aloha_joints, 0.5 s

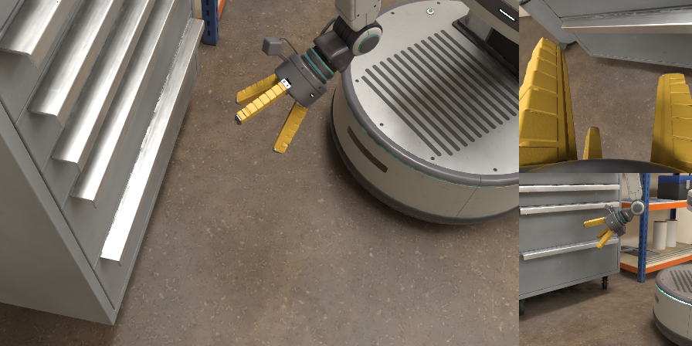R joints 5 79 113 -68 -166, 575 -44 265, 82 -7 -57, -22 -95 -20, 100. Torso joints 206. Camera 924 449 1073, -32 -42 -85, -83 56 4
[0.085, 1.387, 1.969, -1.178, -2.894, 1.00, 0.206]

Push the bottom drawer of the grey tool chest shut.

done
